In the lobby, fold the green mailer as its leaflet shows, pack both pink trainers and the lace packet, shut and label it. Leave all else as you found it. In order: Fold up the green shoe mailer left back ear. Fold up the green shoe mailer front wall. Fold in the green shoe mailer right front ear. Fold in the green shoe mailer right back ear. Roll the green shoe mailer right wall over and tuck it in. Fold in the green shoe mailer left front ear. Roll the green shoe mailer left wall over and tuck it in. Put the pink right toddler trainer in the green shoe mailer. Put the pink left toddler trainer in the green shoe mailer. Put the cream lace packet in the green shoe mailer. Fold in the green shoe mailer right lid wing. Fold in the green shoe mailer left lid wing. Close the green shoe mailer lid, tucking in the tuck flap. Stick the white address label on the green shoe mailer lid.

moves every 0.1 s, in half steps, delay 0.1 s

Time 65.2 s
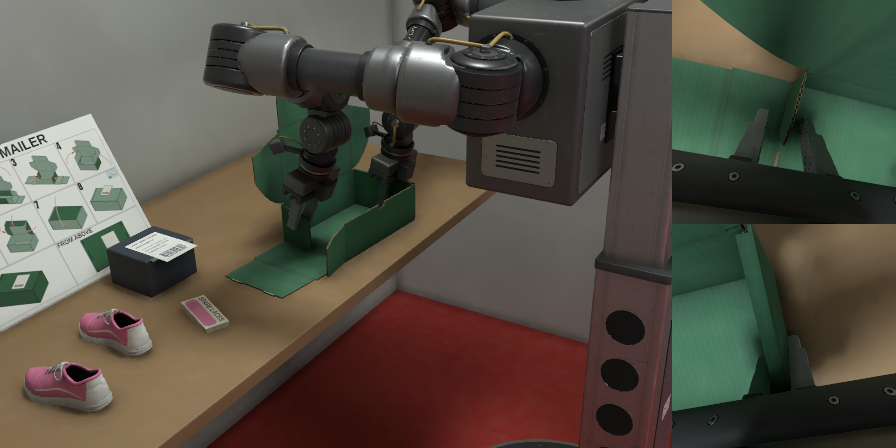C525 R520678660480597516562500578011e553576695 L476663617472594522560499580035e461568562

R502534503 L539478430500426478500e505450494
R502534503 L545498425502418479500e500478490
L548502426504416481503e493496483
L547502427506416481500e499482484
L547502427509416484500e501474487
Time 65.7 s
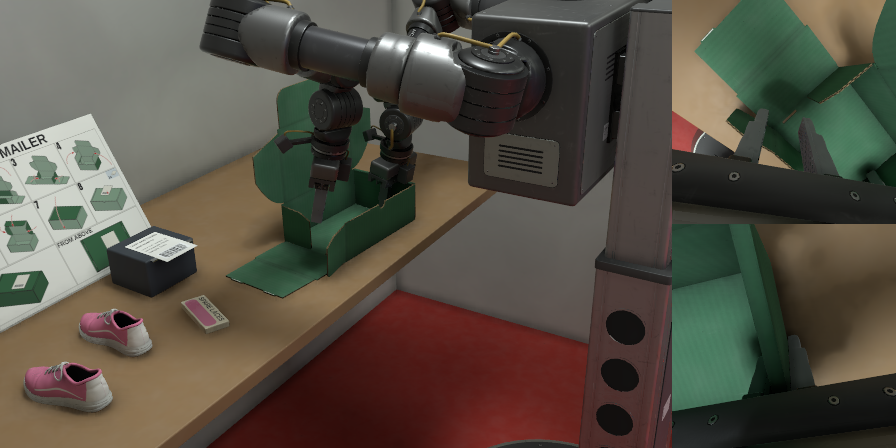C525 R520679660484597515562498578012e553577695 L487655600481598509502491600038e462558559

L547500427511416485500e498480482
L544504431513420487500e494496485
L535518445512430489500
L527536457509444492503
L518552470507458493500e509514528
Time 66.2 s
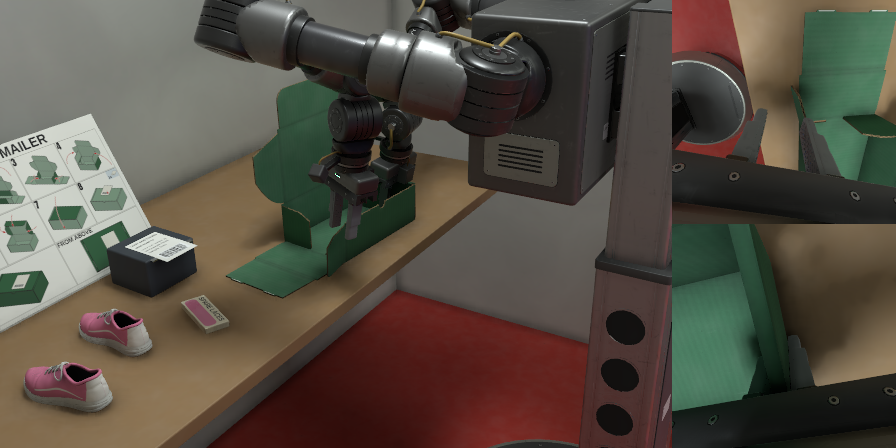C525 R521679660485598515562498578011e553577695 L498657583486599509438485577038e461556555

L505582487504474495500e501546523
L489602505e486600497
L477588516e473614465
L467556523500500500506e483580458
L462524529
